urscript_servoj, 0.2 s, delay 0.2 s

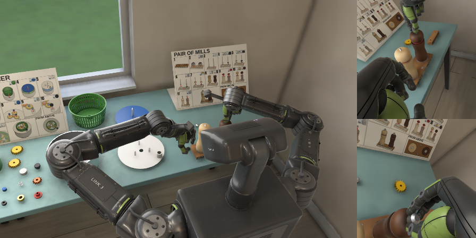R joints 84 47 -73 110 52 -107 91, 513 -252 182, 1 0 -100, 77 -64 0, 8, tips 15 33 124, 23 56 125, 5 57 125, -10 43 56, -22 42 50. L joints 103 38 -91 120 93 -49 48, 371 -24 217, -28 -28 -92, -71 70 0, 13, tips 18 -27 107, 17 -67 108, 6 -44 74, -10 -40 66, -22 -39 59. Torso joints 367. Base. Camera -336 341 1079, 68 -29 -67, -34 -94 6
servoj([1.4730, 0.8262, -1.2713, 1.9166, 0.9121, -1.8759, 1.5933]) # right
rq_move(233) # right
set_thumb([0.015, 0.033, 0.124]) # right
set_index([0.023, 0.056, 0.125]) # right
set_middle([0.005, 0.057, 0.125]) # right
set_ring([-0.010, 0.043, 0.056]) # right
set_little([-0.022, 0.042, 0.050]) # right
servoj([1.7955, 0.6622, -1.5901, 2.0883, 1.6299, -0.8586, 0.8442]) # left
rq_move(221) # left
set_thumb([0.018, -0.027, 0.107]) # left
set_index([0.017, -0.067, 0.108]) # left
set_middle([0.006, -0.044, 0.074]) # left
set_ring([-0.010, -0.040, 0.066]) # left
set_little([-0.022, -0.039, 0.059]) # left
set_torso([0.367])
set_base([0.000, 0.000, 0.0000])

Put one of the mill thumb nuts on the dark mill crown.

servoj([1.5274, 0.9187, -1.3231, 1.9631, 0.9769, -1.6840, 1.3809]) # right
rq_move(211) # right
set_thumb([0.015, 0.029, 0.124]) # right
set_index([0.024, 0.059, 0.125]) # right
set_middle([0.005, 0.060, 0.125]) # right
set_ring([-0.010, 0.042, 0.056]) # right
set_little([-0.021, 0.041, 0.051]) # right
servoj([1.7947, 0.6630, -1.5924, 2.0941, 1.6225, -0.8556, 0.8507]) # left
set_thumb([0.017, -0.027, 0.106]) # left
set_little([-0.021, -0.039, 0.059]) # left
set_torso([0.369])
set_base([0.000, 0.000, 0.0001])
